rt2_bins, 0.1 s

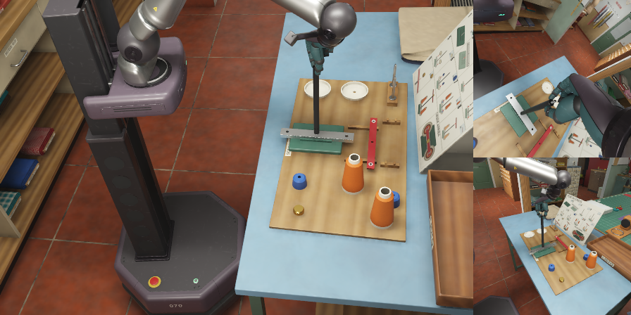R 531 -94 276, 0 0 -100, -26 97 0, 5, tips 15 32 123, 16 61 124, 6 43 72, -10 40 65, -21 40 58. Base. Camera 465 -1248 1186, -10 68 -73, 99 3 -11

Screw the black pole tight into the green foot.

0 128 128 128 128 128 128 223 128 128 128 128 128 128 128 128 128 128 128 128 128 128 128 128 128 128
